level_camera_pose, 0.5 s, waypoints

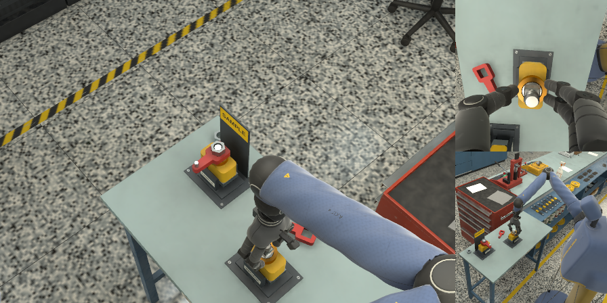R 91 1365 630, 0 100 1, -75 1 -66, 47, tips 0 -35 176, 15 34 178, -15 35 178. Camera 1496, 0 83 56, 100 0 0
R523841408500600501425501434047t500500500i500500500m500500500

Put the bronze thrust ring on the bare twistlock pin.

R522841408500600501425501434052t500497500i500503500m500503500
